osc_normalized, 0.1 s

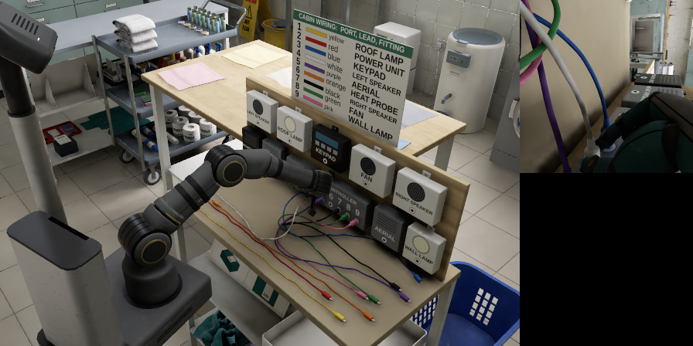R 638 -130 69, 64 -7 -77, 11 99 0, 2, tips 16 30 105, 15 51 106, 5 38 52. Base. Camera -547 -762 1054, 68 48 -56, 57 -82 -1

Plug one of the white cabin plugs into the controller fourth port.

[0.000, 0.000, 0.000, 0.000, 0.000, 0.000, 0.90, 0.003, -0.007, 0.001, 0.000, 0.000, 0.000, 0.000, 0.000, 0.000, 0.000, 0.000, 0.000]
